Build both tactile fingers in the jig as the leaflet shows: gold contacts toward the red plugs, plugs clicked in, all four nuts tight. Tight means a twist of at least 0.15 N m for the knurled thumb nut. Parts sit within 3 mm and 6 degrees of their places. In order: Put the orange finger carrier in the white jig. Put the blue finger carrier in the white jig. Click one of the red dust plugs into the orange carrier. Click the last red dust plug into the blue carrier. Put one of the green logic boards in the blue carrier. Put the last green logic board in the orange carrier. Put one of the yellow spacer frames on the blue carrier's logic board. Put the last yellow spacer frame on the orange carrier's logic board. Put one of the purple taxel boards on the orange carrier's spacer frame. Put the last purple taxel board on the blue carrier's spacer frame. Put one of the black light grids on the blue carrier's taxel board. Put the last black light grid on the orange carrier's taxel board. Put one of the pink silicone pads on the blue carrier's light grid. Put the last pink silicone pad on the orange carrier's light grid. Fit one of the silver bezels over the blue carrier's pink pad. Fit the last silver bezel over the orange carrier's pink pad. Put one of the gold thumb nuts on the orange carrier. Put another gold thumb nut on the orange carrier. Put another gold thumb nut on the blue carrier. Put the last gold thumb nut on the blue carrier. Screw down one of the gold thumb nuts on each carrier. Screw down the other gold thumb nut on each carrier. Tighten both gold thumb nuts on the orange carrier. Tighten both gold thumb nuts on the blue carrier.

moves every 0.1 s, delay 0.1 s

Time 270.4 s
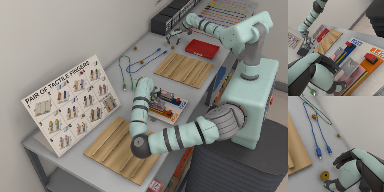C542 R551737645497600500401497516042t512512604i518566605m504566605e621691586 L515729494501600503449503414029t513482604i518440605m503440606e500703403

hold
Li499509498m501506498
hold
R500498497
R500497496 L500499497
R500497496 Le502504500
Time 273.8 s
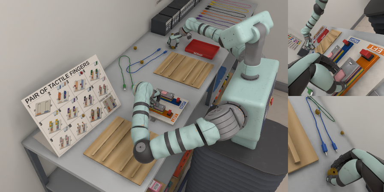C542 R552744644497600501401497516018t513524605i518554605m504554605e620694585 L515734493502600506448507415030t513482605i517440605m504440605e502708401

Rt501510497 L499500498
R501496498t501510497i499492498m500496499 L501500498
R501494498t500506499i500494499m500497500 L502499499
R501490498 L501499498
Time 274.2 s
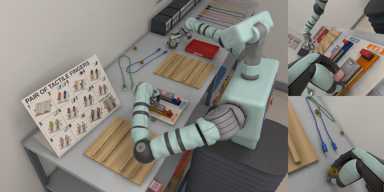C542 R552744644497600501401497516016t513526604i517555605m503554605e621694585 L515734493502600506448507415029t512482605i517440605m504440605e502708401

R500486498 L500500497
R500481498t501508498 L500500498
R501478498 L500500499
R501485497
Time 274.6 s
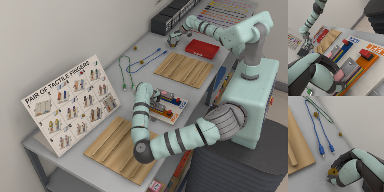C542 R552738644497600501401497516016t512525604i518554605m503554605e622691586 L515734493502600506448507415029t512482605i517440605m504440605e502708400

R501493498
hold
hold
R500498498
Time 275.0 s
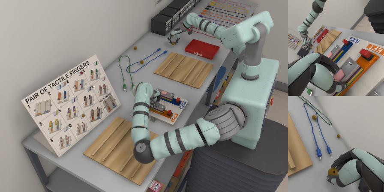C542 R552736644497600501401497516016t513525604i518554605m503554605e622691586 L515735493502600506448507415029t512482605i517440605m504440605e502708401

hold
L501498498502500502500
L502497498503499504500
hold
hold
